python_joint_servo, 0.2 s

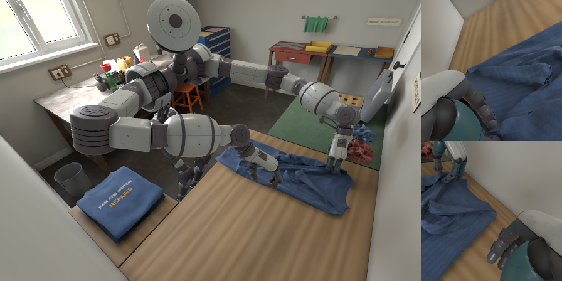R joints 142 53 -123 116 62 -47 61, 735 -193 130, 0 0 -100, 97 26 0, 46, tips 21 24 153, 30 91 154, 6 91 154. L joints 110 26 -86 51 112 -62 -57, 940 123 42, -1 3 -100, -29 96 3, 4, tips 22 -48 151, 29 -72 153, 6 -74 153. Torso joints 396. Base. Camera 928 -726 797, -51 59 -63, 79 60 -8
right.servo_j([2.480, 0.930, -2.151, 2.017, 1.077, -0.820, 1.063])
right.gripper.move(0.046)
right.move_thumb(0.021, 0.024, 0.153)
right.move_index(0.030, 0.091, 0.154)
right.move_middle(0.006, 0.091, 0.154)
left.servo_j([1.920, 0.453, -1.504, 0.896, 1.959, -1.081, -0.992])
left.gripper.move(0.004)
left.move_thumb(0.022, -0.048, 0.151)
left.move_index(0.029, -0.072, 0.153)
left.move_middle(0.006, -0.074, 0.153)
torso.move(0.396)
base.move(0.000, 0.000, 0.000)

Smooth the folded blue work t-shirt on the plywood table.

right.gripper.move(0.047)
right.move_thumb(0.021, 0.025, 0.153)
left.servo_j([1.915, 0.437, -1.492, 0.856, 1.965, -1.080, -1.003])
left.gripper.move(0.000)
left.move_thumb(0.022, -0.052, 0.150)
left.move_index(0.029, -0.069, 0.152)
left.move_middle(0.006, -0.073, 0.153)
